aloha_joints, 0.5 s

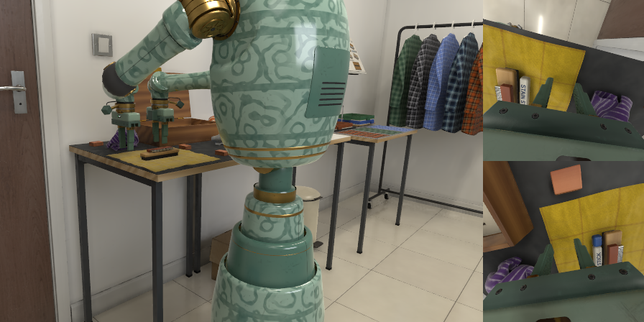R joints 68 -6 -72 42 87 -100 -14, 548 7 845, -1 0 -100, -100 -1 1, 40. L joints 60 17 -62 63 87 -106 -18, 554 149 835, 0 0 -100, 100 1 0, 40. Torso joints 359. Base. Camera -625 868 1094, 64 -73 -22, -75 -67 4
[1.053, 0.297, -1.073, 1.103, 1.513, -1.858, -0.308, 0.37, 1.193, -0.108, -1.251, 0.734, 1.525, -1.743, -0.249, 0.37, 0.359, 0.000, 0.000, 0.000]

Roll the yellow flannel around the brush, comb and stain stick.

[1.042, 0.288, -1.076, 1.081, 1.489, -1.827, -0.333, 0.37, 1.187, -0.159, -1.252, 0.600, 1.479, -1.655, -0.351, 0.37, 0.359, 0.000, 0.000, 0.000]
